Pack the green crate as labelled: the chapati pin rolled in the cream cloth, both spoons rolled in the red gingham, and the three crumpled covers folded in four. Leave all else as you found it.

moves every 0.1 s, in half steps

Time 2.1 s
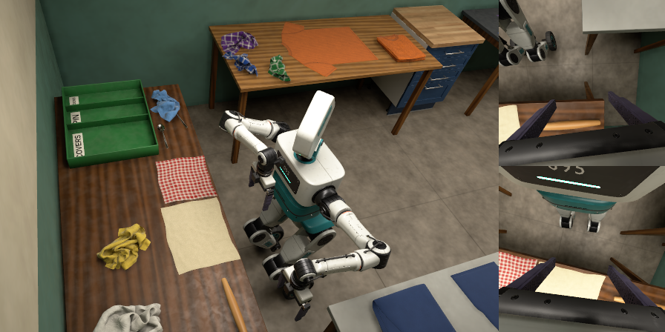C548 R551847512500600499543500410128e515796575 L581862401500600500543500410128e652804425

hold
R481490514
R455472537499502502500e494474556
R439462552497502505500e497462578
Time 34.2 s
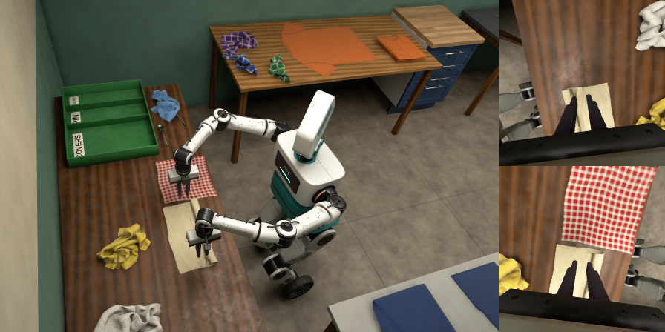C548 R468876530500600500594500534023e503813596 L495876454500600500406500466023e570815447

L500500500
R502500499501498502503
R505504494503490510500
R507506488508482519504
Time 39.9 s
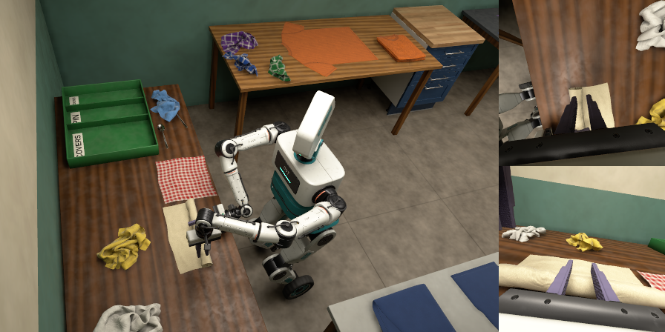C548 R479892493408520467466500594045e513826562 L496876454500600500406500466023e570816447

R481506493e488518516
R483506493e494516508
R481506493e493518511
R481508493e491518513
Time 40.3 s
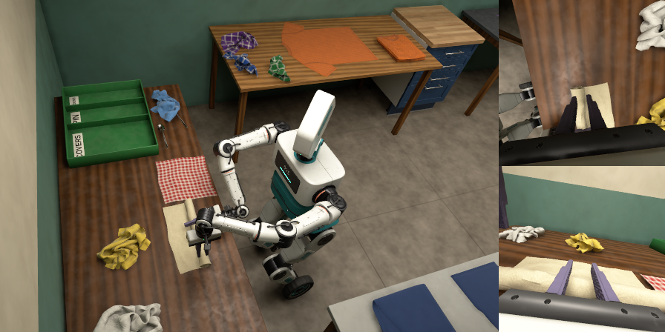C548 R474892492408521467466500594045e511829565 L496875454500600500406500466023e570815447

R481508493e493518511
R481508493e494514508
R481508491e497516509
R483508493e496520507
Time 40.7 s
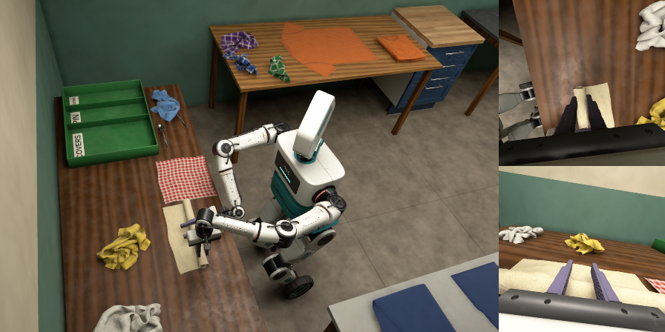C548 R470893490408521467466500594045e509832567 L496875454500600500406500466023e570815447

R484508495e497516505
R490506495e499510502
Re500506500
hold
hold
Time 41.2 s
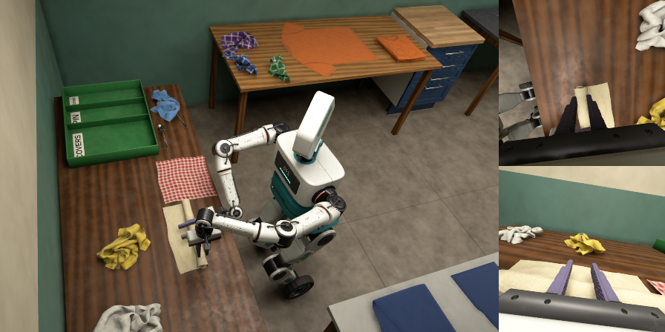C548 R468893490408521467466500594045e509834568 L496875454500600500406500466023e570816447

R491506497
R481506493
R479506492
R479506492
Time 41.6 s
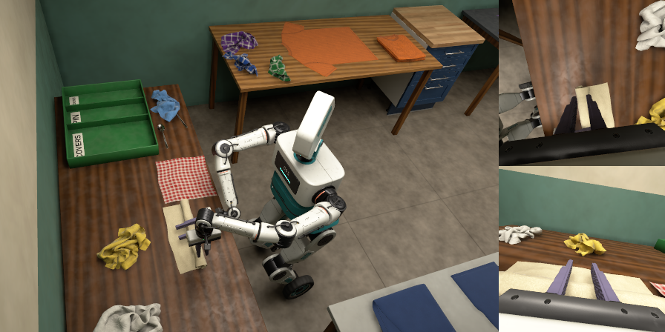C548 R465893488408521467466500594045e509834568 L496875454500600500406500466023e570816447

R479506492
R479504492
R478504490
R478504490e499514504
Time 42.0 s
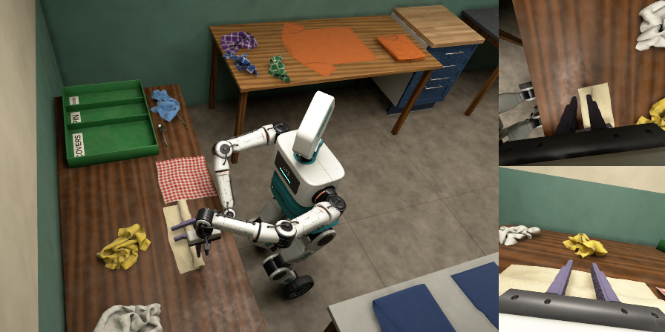C548 R460894487408521467466500594045e509835568 L496876454500600500406500466023e570816447

R479504492e498520507
R477504492e499518504
R479504492
R479502492
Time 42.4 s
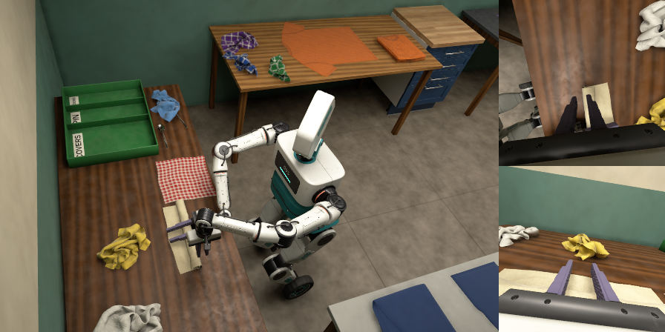C548 R455895485408521467466500594045e509838569 L496875454500600500406500466023e570815447

R479504492
R479504492
R488502495
hold
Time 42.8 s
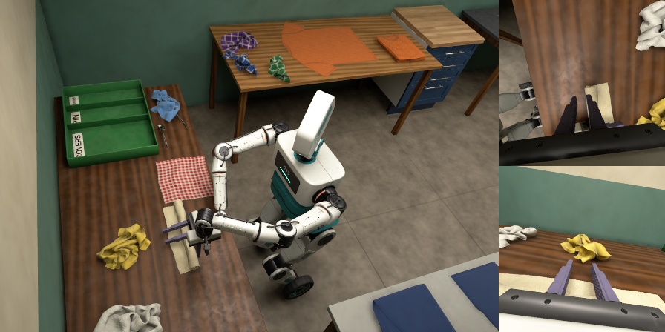C548 R451895483408521467466500594045e509839568 L496876454500600500406500466023e570815447

hold
hold
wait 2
R498486499
R498474501
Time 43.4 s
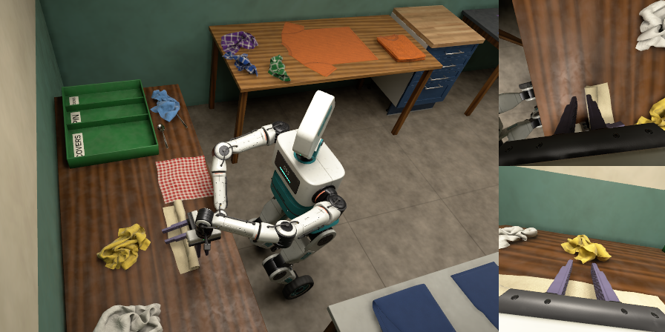C548 R451893483408521466466500594045e509839569 L496876454500600500406500466023e570815447

R519474509
R545482516
R554486519
R555488521
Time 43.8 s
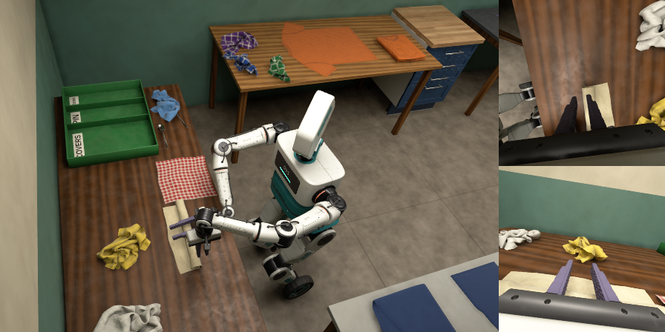C548 R460889487408521466465500594045e508835571 L496876454500600500406500466023e570815447

R555486521
R550486520e501486496
R531492512e501490496 Le502498499
hold
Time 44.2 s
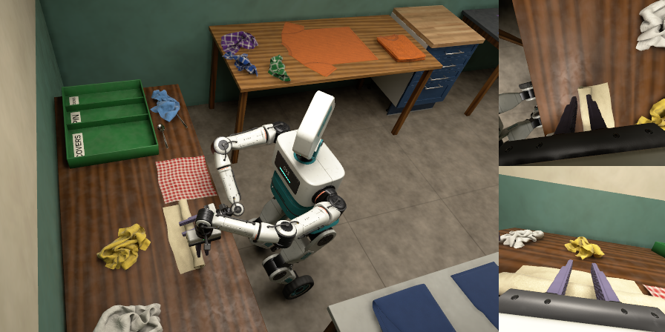C548 R469887490408521466466500594045e507833571 L495875454500600500406500466023e570816447

hold
hold
hold
hold
hold
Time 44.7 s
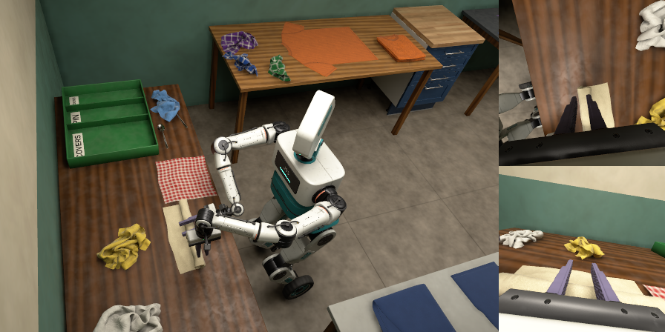C548 R469887490408521467466500594045e507833571 L496876454500600500406500466023e570815447

R514506506
R529510512
R533510513
R531510512
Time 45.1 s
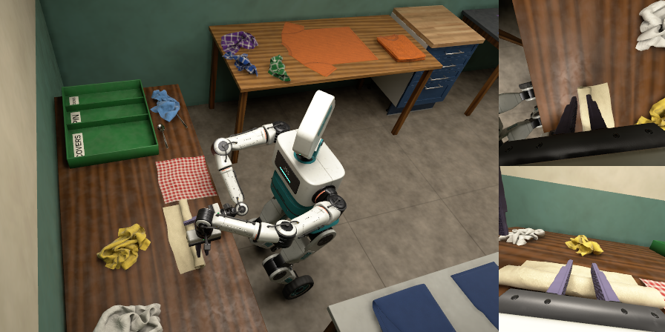C548 R475889492408521466466500594045e508834571 L496876454500600500406500466023e570815447

R519510509
R507508502
R502508499
R500508500
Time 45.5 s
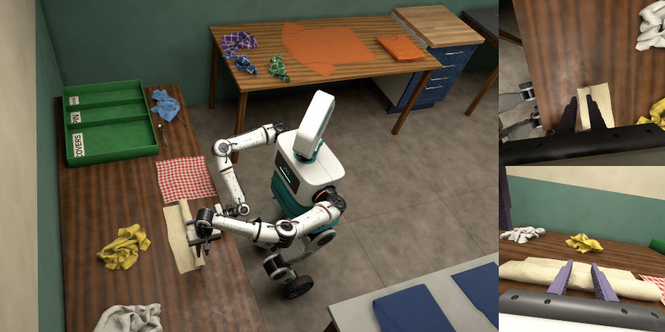C548 R477891493408520467466500594045e508836570 L496876454500600500406500466023e570815447

R491508497
R481508493
R477508492
R476508491
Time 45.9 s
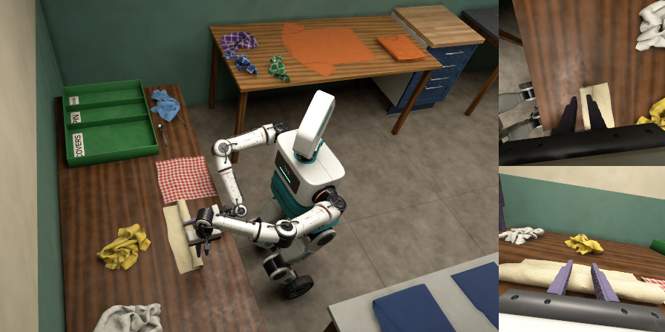C548 R472891491408520467466500594045e508836571 L496876454500600500406500466023e570815447

R476508491
R479510492
R478510490
R476508491
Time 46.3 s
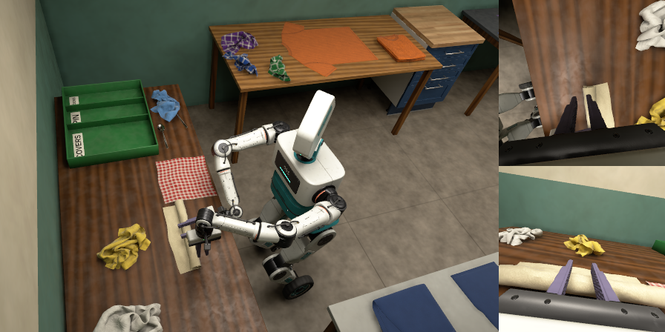C548 R467892489408520467466500594045e508837571 L496875454500600500406500466023e570815447

R476510491
R476510491
R478510490
R478510490e503498491
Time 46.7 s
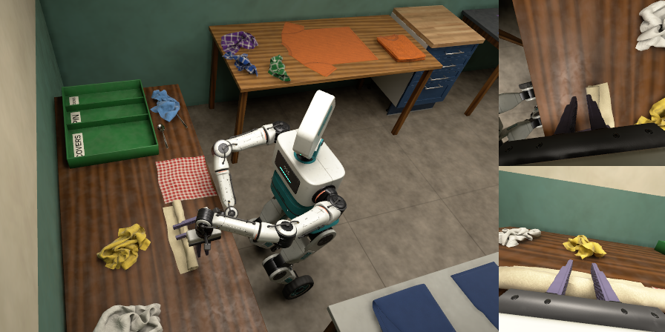C548 R462892488408520467466500594045e508837571 L496875454500600500406500466023e570815447

R478510490
R478512490
R476512491 L498500501
R478512490
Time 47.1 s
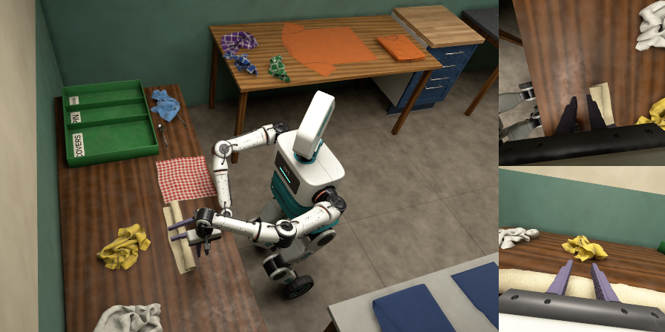C548 R456892486408520467466500594045e508837570 L496875454500600500406500466023e570816447

R478512490
R478512490
R478512490
R478512490
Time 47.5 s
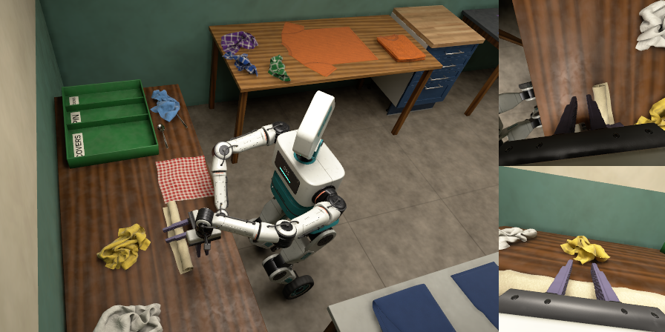C548 R451893484408521467466500594045e509838569 L496875454500600500406500466023e570816447

R478510490
R478510490
R478510490
R478510490
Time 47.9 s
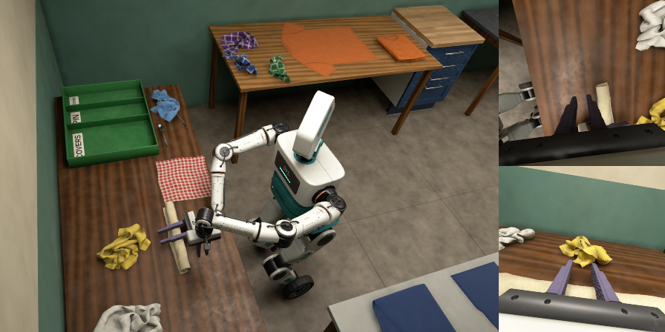C548 R446894482408521467466500594045e510840568 L496875454500600500406500466023e570816447

R478510490
R478510490
R478510490
R478508490
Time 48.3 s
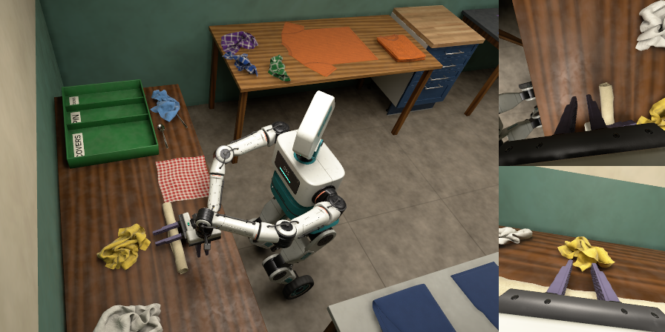C548 R440895480408521467466500594045e511841566 L496875454500600500406500466023e570816447

R478508490
R481508491
R488508493
hold
